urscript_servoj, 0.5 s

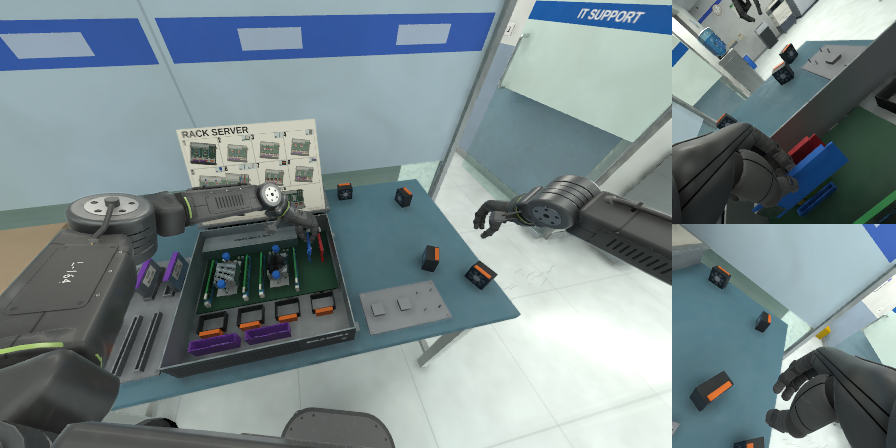R joints 83 72 -87 108 62 -58 44, 544 -331 214, 0 0 -100, 100 0 0, 17, tips 13 24 105, 20 54 105, 5 55 105, -9 33 56, -18 33 50. L joints 83 34 -109 69 128 -41 -60, 587 132 85, 0 0 -100, -27 96 0, 1, tips 13 -33 104, 20 -46 106, 6 -47 105, -8 -27 56, -18 -33 45. Torso joints 768. Base. Camera 135 6 633, 69 6 -72, 8 -100 0
servoj([1.4419, 1.2544, -1.5112, 1.8916, 1.0745, -1.0189, 0.7679]) # right
rq_move(201) # right
set_thumb([0.013, 0.024, 0.105]) # right
set_index([0.020, 0.054, 0.105]) # right
set_middle([0.005, 0.055, 0.105]) # right
set_ring([-0.009, 0.033, 0.056]) # right
set_little([-0.018, 0.033, 0.050]) # right
servoj([1.4464, 0.5993, -1.9034, 1.2098, 2.2285, -0.7231, -1.0541]) # left
rq_move(251) # left
set_thumb([0.013, -0.033, 0.104]) # left
set_index([0.020, -0.046, 0.106]) # left
set_middle([0.006, -0.047, 0.105]) # left
set_ring([-0.008, -0.027, 0.056]) # left
set_little([-0.018, -0.033, 0.045]) # left
set_torso([0.768])
set_base([0.000, 0.000, 0.0000])

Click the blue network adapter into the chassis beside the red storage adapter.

rq_move(202) # right
set_thumb([0.012, 0.025, 0.105]) # right
set_middle([0.005, 0.054, 0.105]) # right
set_little([-0.017, 0.033, 0.049]) # right
servoj([1.3846, 0.6231, -1.8290, 1.1648, 2.2807, -0.7335, -1.1598]) # left
rq_move(255) # left
set_thumb([0.021, -0.075, 0.072]) # left
set_index([0.014, -0.021, 0.091]) # left
set_middle([0.004, -0.026, 0.091]) # left
set_base([0.000, 0.000, -0.0001])
